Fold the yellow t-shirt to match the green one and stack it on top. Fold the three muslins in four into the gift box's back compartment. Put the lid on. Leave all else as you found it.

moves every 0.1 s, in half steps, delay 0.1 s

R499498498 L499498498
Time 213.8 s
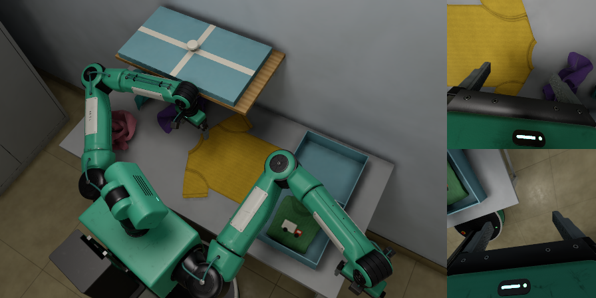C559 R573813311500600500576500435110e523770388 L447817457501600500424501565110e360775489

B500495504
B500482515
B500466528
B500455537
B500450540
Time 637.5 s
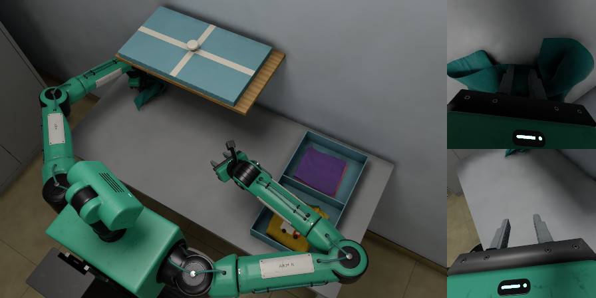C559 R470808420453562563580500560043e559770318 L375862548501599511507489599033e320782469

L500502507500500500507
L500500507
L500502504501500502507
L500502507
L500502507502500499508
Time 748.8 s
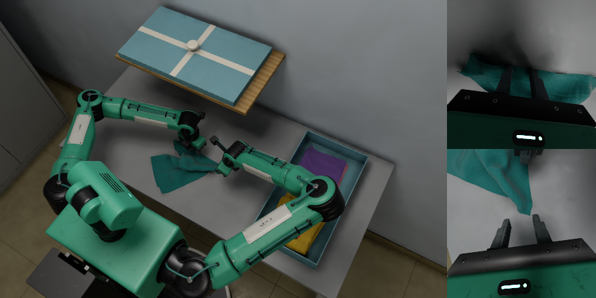C559 R471841430469591528553491585041e545750355 L441862458499600499579500438032e350793473

L499504498
hold
hold
L497504499498500501496
hold
hold
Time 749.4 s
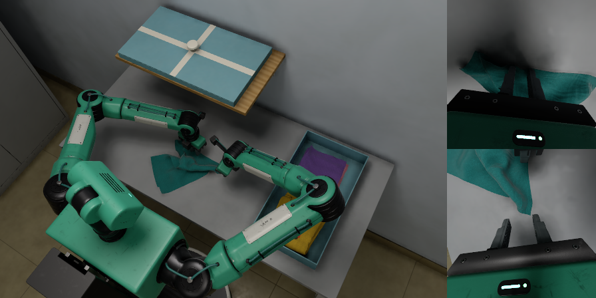C559 R471841430469591528553491585041e545750355 L441862458499600498579500438022e350793473

hold
L499506498501500502495
hold
L499504498500500500500
hold
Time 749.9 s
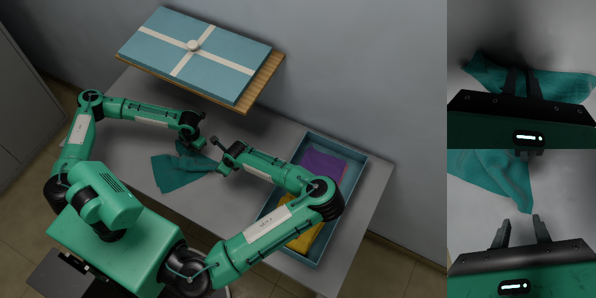C559 R471841430469591528553491585041e545750355 L441862458499600498579500438017e350793473

L497504499500500500495
hold
hold
hold
L499506498500500500494
L499506498500500500494
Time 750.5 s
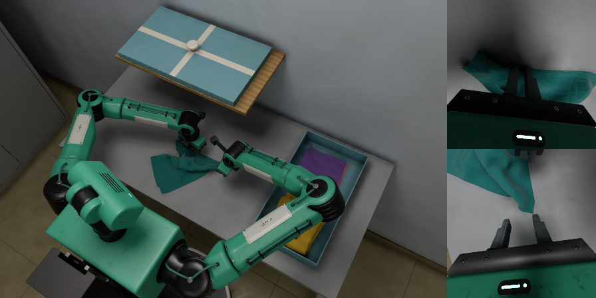C559 R471841430469591528553491585041e545750355 L441862458499600498579500438013e350793473

L498504497500500500495
hold
L497504499
hold
hold
hold
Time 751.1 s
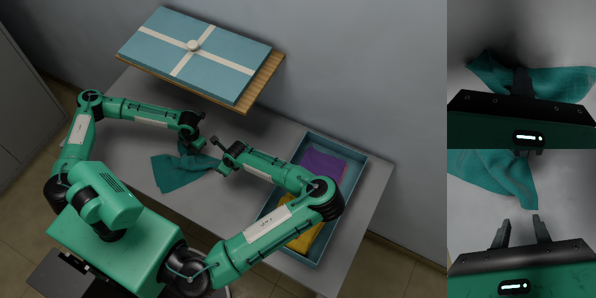C559 R471841430469591528553491585041e545750355 L441862458499600499579500438000e350793473

hold
L499506498
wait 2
L497504499
L497502499
hold
L499500498
L499496498
L499492498
L497486495
L496484493
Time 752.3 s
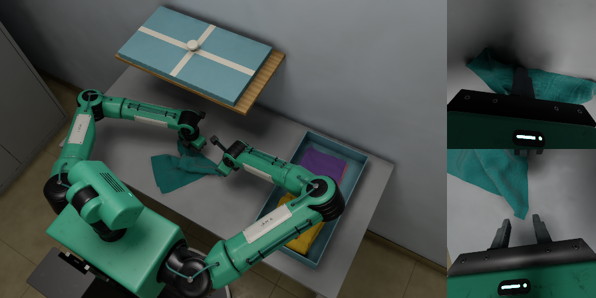C559 R471841431469591528553492585041e545750355 L441861458499600498579500438000e350792473

L495488496
hold
hold
L499500498
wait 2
L493492504
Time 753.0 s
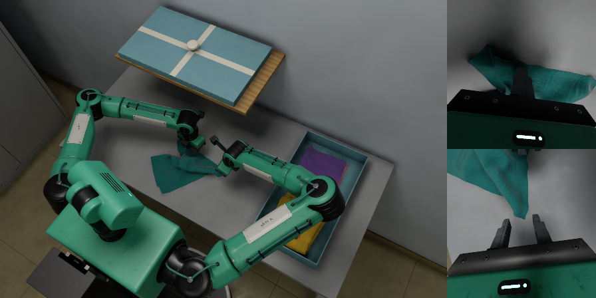C559 R471841431469591528553492585041e545750355 L440859458499600498579500438000e349792473

L487484510502498499500
L480480517505496497500
L474480522505496497500
L469484527505496497500
L468492528
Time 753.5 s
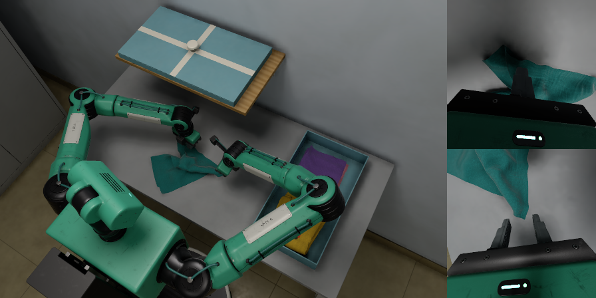C559 R471841431469591528553492585041e545750355 L435856462501600501580500440000e344790473

L465500532502498499500
L465506532
L474514527
L481518518
L489522509
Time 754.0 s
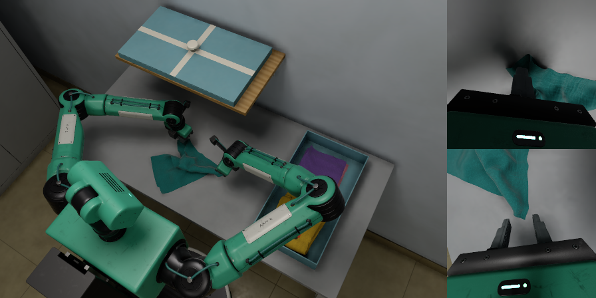C559 R471841431469591528553492585041e545750354 L428857470502600502581500441000e334789472

L495520503
L499512498
hold
hold
L499498498
hold
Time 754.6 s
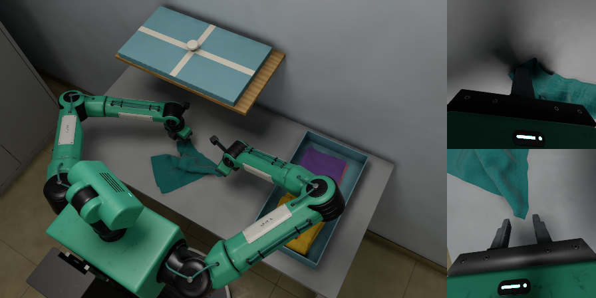C559 R471841431469591528553492585041e545750355 L427861471502600503581500441000e333791472

L500500500
hold
L499502498
hold
L494500501
L489500504
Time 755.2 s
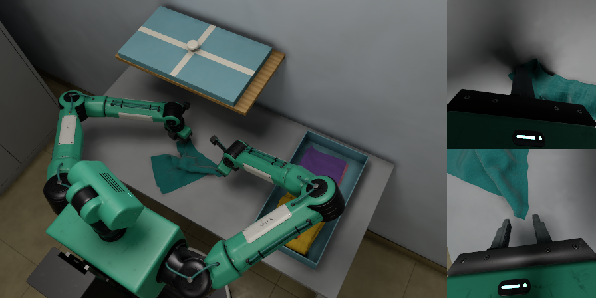C559 R471841431469591528553492585041e545750355 L426862472501600503581500441000e333791472

L484502509
L479502512
L474502515
L471502517
L469502518
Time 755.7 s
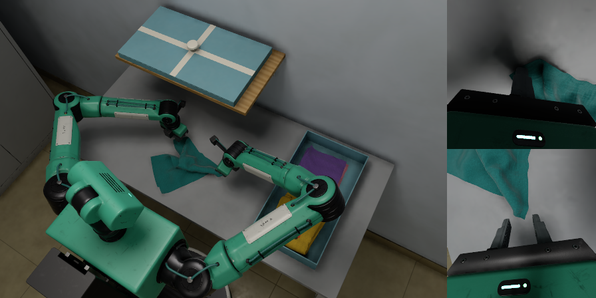C559 R471841430469591528553491585041e545750355 L421862475502600503581500441000e329791471

L469502518
L470502515
L471502514
L474500515
L479502512
